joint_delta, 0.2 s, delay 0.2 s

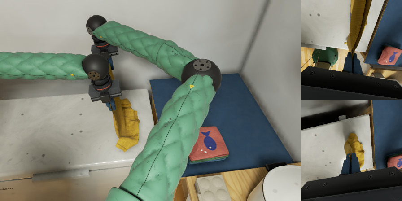R joints 99 34 -99 83 -88 93 -137, 907 -197 269, -1 -16 -99, 11 -98 15, 3. L joints 94 11 -90 103 -89 81 98, 655 -223 269, 4 -16 -99, 10 -98 16, 3. Torso joints 747. Camera 49 -334 945, 69 -5 -73, -4 -100 3

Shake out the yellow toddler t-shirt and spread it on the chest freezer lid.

R477460484504468486549498 L464561486554463459497497
